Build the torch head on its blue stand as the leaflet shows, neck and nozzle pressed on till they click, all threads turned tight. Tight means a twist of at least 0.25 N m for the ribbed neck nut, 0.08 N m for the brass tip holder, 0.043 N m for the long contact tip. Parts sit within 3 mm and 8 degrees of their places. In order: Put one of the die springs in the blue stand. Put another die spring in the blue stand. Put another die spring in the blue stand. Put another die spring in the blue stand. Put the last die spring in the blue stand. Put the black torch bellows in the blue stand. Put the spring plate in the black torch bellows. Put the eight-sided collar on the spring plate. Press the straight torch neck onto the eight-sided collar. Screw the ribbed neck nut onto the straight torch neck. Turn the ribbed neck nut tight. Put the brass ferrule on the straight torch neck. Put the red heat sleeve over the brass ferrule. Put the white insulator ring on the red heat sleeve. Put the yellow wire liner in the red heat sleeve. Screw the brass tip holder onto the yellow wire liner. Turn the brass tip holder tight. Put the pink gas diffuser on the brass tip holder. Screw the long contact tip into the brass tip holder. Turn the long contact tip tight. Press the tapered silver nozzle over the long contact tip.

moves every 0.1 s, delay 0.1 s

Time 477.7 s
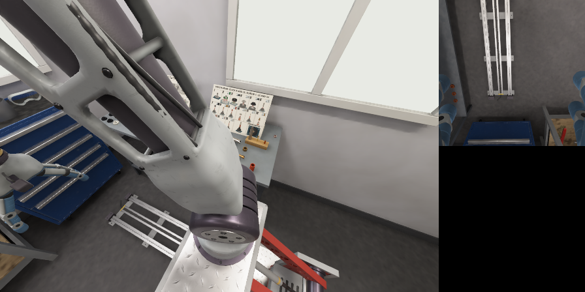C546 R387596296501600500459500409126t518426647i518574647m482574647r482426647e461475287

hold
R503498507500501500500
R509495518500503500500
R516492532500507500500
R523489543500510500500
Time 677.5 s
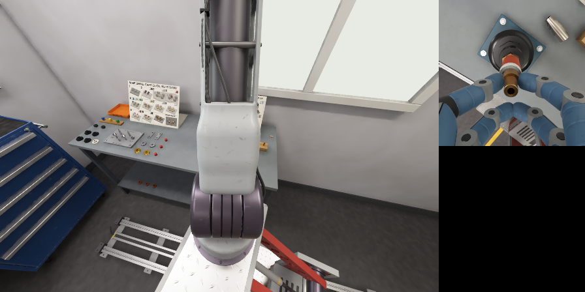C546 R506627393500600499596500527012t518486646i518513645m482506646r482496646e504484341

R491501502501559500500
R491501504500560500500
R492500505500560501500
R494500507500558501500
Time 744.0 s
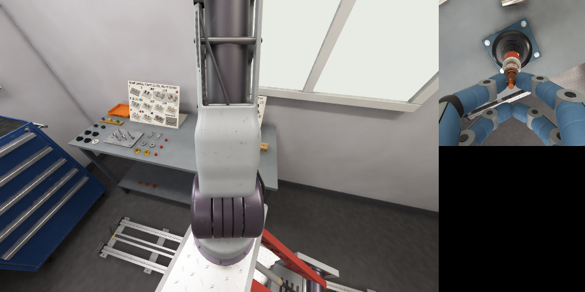C546 R501618394499600500578500437006t518489647i518511647m482507646r482494646e502480335

R500500499500498500500t500500499i500500499m500500499r500500499
R500499499t500497499i500502499m500502499r500498499
R500496500t500493500i500506499m500507500r500492500
R502487502t500490500i500510500m500512501r500488501
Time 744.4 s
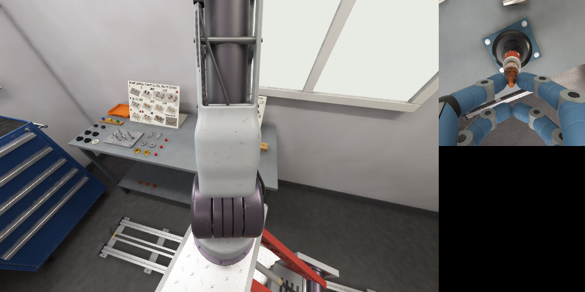C546 R501617394499600500579500439012t518485646i518514646m482509645r482490645e502480334

R506479506501498500500t500489500i500511500m500514501r500486501
R517475517501489500500t500490500i500511500m500514501r500486501
R528479529500479499500t500490500i500510500m500513500r500487500
R536488536499471499500i500508500m500509500r500491500
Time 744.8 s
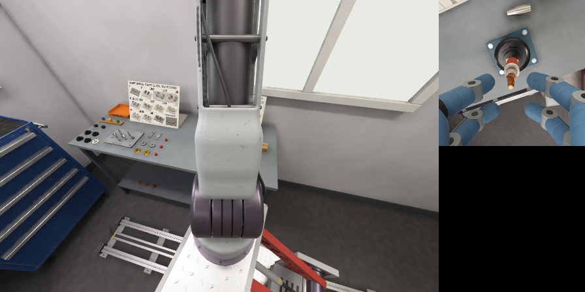C546 R506609399499600501585501447036t518473646i518526646m482524646r482476647e504478331

R536500536500467499500m500505500
R532518532500464499500i500502500
R525535525500462499500
R517547518500461500500
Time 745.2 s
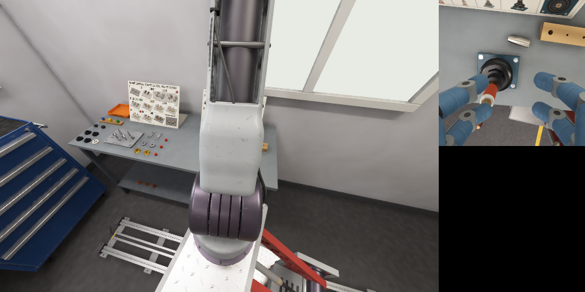C546 R520612413500600500600500494047t518468646i518531646m482531646r482469646e510484341

R512550513501460500500
R508552509501460499500
R506554506501461499500
R504555504501463500500
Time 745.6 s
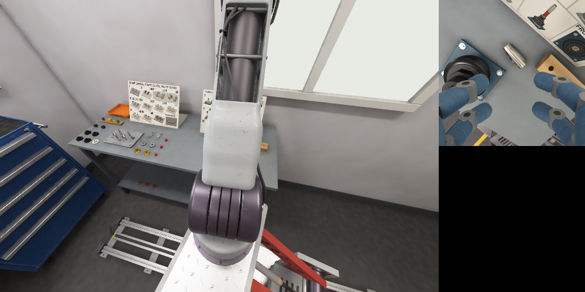C546 R525633418500600500587500549047t518468646i518531646m482531646r482469646e515496355

R503554503501465500500
R502550502501469500500
R501545502501475499500
R501536501501482499500
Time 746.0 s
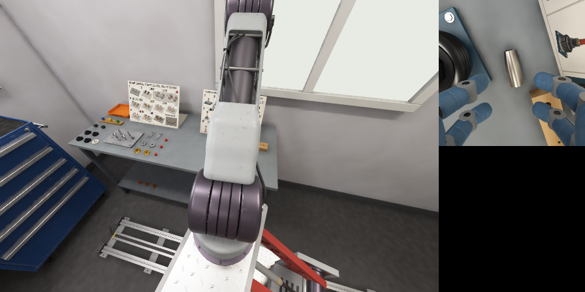C546 R526655419500600500554500584047t518468646i518531646m482531646r482469646e517510367

R500527501500488500500
R500515500500494500500
hold
hold
